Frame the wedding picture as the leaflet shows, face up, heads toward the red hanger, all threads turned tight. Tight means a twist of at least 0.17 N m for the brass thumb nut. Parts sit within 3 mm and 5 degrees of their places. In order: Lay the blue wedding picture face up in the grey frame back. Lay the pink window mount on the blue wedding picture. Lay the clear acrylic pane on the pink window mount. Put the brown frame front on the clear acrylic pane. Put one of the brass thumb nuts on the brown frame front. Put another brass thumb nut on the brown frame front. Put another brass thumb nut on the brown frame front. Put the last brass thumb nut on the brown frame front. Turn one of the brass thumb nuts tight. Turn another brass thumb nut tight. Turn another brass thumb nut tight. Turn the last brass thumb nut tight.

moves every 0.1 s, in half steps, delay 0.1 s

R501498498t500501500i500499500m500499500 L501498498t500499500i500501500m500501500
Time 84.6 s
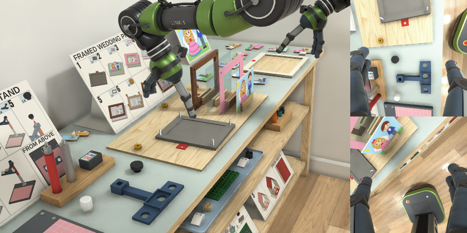C526 R594619598466593516589526536126t500425646i512574647m488574647e654554515 L488619515500595531574520436126t500575645i512426647m488426647e541544457

R511486504497508501500t500509500i500491500m500491500 L499496497503490503500t500491500i500509500m500509500
R528468511496522501500t500512500i500488500m500488500 L494494494510476509500t500488500i500512500m500512500
R550444520491540503500t500511500i500489500m500489500 L490488486517456514500t500489500i500511500m500511500
R569422528488558505500t500510499i500490499m500490499 L486478477524436518500t500489500i500511500m500511500
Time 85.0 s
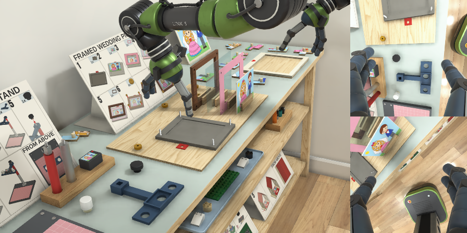C526 R597615600467593517592527527109t500436646i512562647m488562647e655554512 L486619515493594534580526446109t500564646i512437647m488437647e544546453

R584406533487568508500t500511500i500489500m500489500 L488458465525420514500t500489500i500511500m500511500
R590398535486574510500t500511500i500489500m500489500 L492440453523410507500t500489500i500511500m500511500
R594396534487576513500t500512500i500488500m500488500 L497420444520408498500t500489500i500511500m500511500
R593396536487578515500t500511500i500489500m500489500 L501406437516408488500t500489500i500511500m500511500
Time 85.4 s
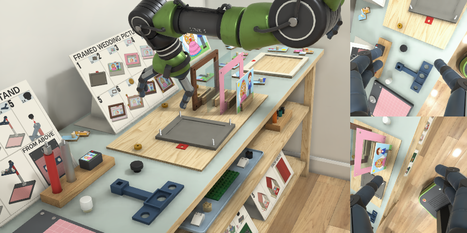C526 R611599606470593522593533486083t500449646i512549647m488549647e657555505 L484610508470588536593535492084t500551646i512450647m488450647e556552442

R592400534488578517500t500511500i500489500m500489500 L507396433512410483500t500489500i500511500m500511500
R589406531489576520500t500511500i500488500m500488500 L510392430509414478500t500489500i500511500m500511500
R578422525491568520500t500512500i500488500m500488500 L511390428509416478500t500489500i500512500m500512500
R563438518494558519500t500504500i500498500m500498500 L511390426511416478500i500507500m500507500
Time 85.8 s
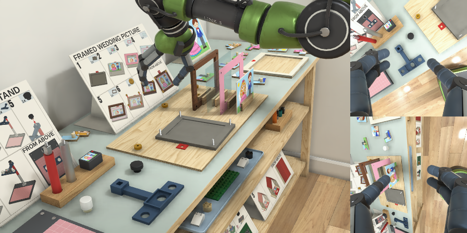C526 R626584611471591529574540446056t500463646i512536647m488536647e657555501 L485593497464590525588524541058t500538646i512463647m488463647e564554435

R543460510496540513500t500508498i500494499m500494499 L511390428515414480500t500492498i500506499m500506499
R523478505498522508500t500504500i500495500m500495500 L513390428517412478500t500496500i500504500m500504500
Rt500508499i500493499m500493499 L512392430521410480500t500493499i500506499m500506499
Rt500516496i500487497m500487497 L513394433525410481500t500485497i500512498m500512498
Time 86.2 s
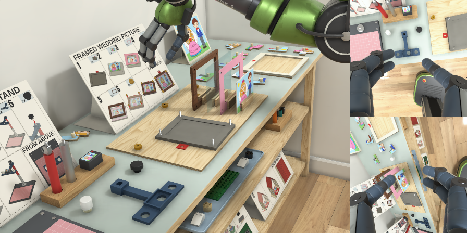C526 R631579613471590532561543433043t500469645i512530647m488530646e657555499 L487575485465592516559509580044t500531645i512469647m488469647e569555432

Rt500504500i500497500m500497500 L511402439527412481500t500496500i500503500m500503500
Rt500496501i500502501m500502501 L511410445529418482500t500504501i500498501m500498501
L511428453526430483500t500508502
L510444463521446486500
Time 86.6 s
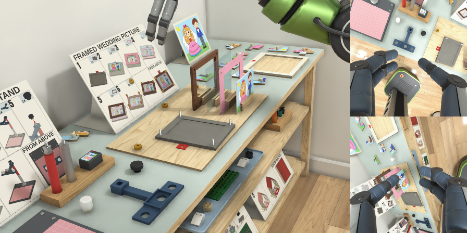C526 R631579613471590532561543433039t500472645i512528646m488528646e657555499 L488560476468594514515490598039t500528645i512472647m488472647e574555430

L508464475516464490500i500499500m500499500
hold
hold
hold
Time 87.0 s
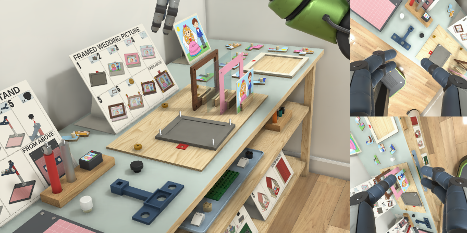C526 R631579613471590532561543433042t500470645i512529647m488529647e657555499 L489555473469594516499483599042t500530646i512471647m488471647e575555429

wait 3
R503498497 L501498496
R504498495
L501498496
hold
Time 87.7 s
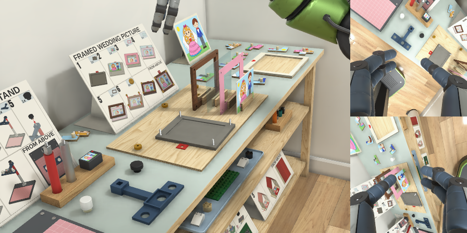C526 R632579613471590532561543433042t500470645i512529647m488529647e657555499 L489555473469594516499483599042t500530646i512471647m488471647e575555429

hold
B501501502
B506504511
B514509528
